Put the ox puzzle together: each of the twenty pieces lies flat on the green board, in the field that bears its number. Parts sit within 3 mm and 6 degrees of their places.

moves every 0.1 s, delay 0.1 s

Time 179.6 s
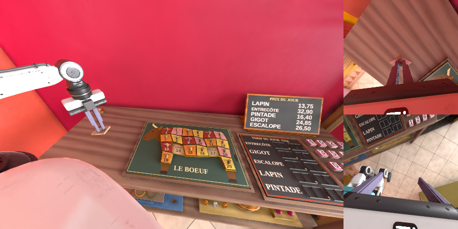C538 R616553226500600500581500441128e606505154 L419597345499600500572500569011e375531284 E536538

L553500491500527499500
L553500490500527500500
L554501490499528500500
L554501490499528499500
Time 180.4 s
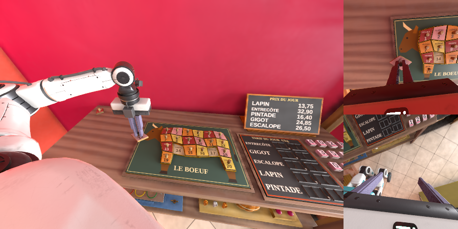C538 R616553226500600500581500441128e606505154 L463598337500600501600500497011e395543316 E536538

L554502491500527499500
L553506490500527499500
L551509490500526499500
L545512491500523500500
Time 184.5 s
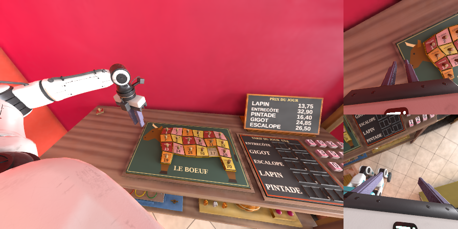C538 R616553226500600500581500441128e606505154 L455602361506599513592500461028e390541311 E536538

L455500527504489499500
L455500527503490499500
L455500527503490499500
L455500527504489500500
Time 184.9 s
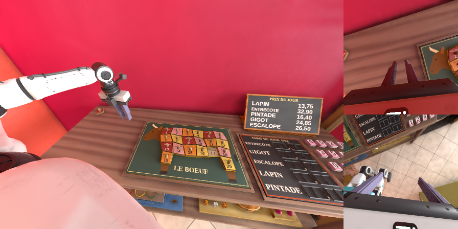C538 R616553226500600500581500441128e606505154 L435602373505598518597499476028e384537303 E536538

L455500527504489500500e495499493
L455500527504489500500e497502496
L455500528504490500500
L454500527504490501500
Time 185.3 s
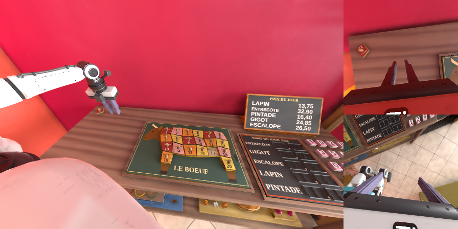C538 R616553226500600500581500441128e606505154 L416602385502597524600499493028e382536300 E536538

L455501527504489501500
L456503527504489500500
L456505528504490500500
L457507526504490501500
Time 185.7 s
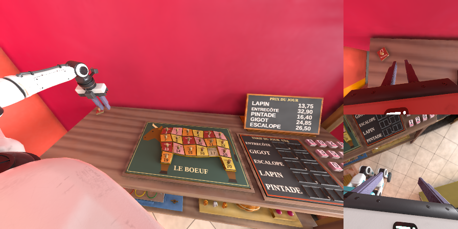C538 R616553226500600500581500441128e606505154 L396603396499596529600499508028e383537302 E536538

L463508523504491501500
L470507519503493501500
L480505513502495501500
L489504508501497501500
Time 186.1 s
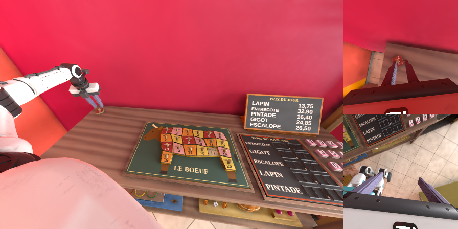C538 R616553226500600500581500441128e606505154 L382606405495594533598499519028e387540308 E536538

L495502504
L498501501501499501500
L500500500
hold
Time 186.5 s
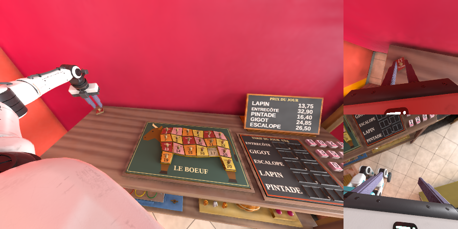C538 R616553226500600500581500441128e606505154 L378607407493594533597500522028e389541309 E536538

L500501500
L500505500
L500509500
L500511500
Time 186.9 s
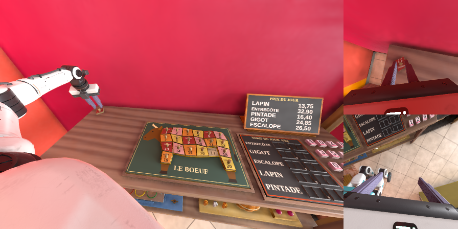C538 R616553226500600500581500441128e606505154 L379608407492594534597500522028e389541309 E536538

L500511501
L500508500
L500505500
L500502500
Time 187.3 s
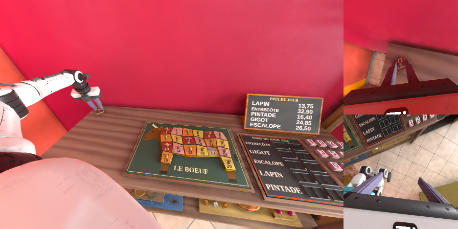C538 R616553226500600500581500441128e606505154 L378612407492594534597500522028e389541309 E536538

hold
L500500500500500500472
hold
hold
hold
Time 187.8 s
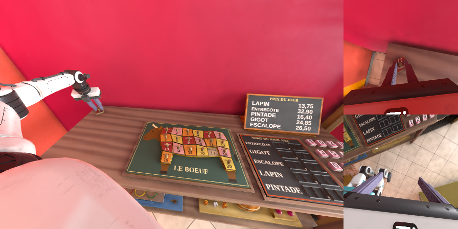C538 R616553226500600500581500441128e606505154 L378613407492594534597500522016e389541310 E536538

hold
hold
L500494500
L501487500500501500500
L506479497500504500500
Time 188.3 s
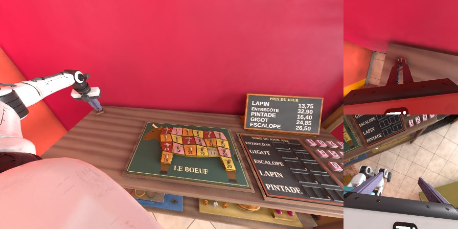C538 R616553226500600500581500441128e606505154 L378613407492594534597500522012e389541309 E536538

L512475494500507500500
L521474490500513500500
L531476485500519500500
L539484480499525500500
